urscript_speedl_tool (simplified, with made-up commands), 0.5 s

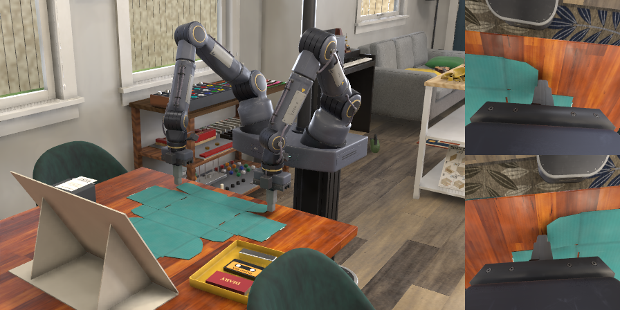R -193 707 1844, 0 100 0, 81 0 -59, 0. L 125 706 1612, 0 100 0, 81 0 -59, 0. Base. Camera 734, 0 31 95, 100 0 0

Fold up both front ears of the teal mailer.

right: speedl(in_tool([0.002, 0.023, -0.023, 0.00, 0.00, 0.00]), a=5)
right: rq_move(255)
left: speedl(in_tool([0.001, -0.022, -0.024, 0.00, 0.00, 0.00]), a=5)
left: rq_move(255)
set_base([0.000, 0.000, 0.000])
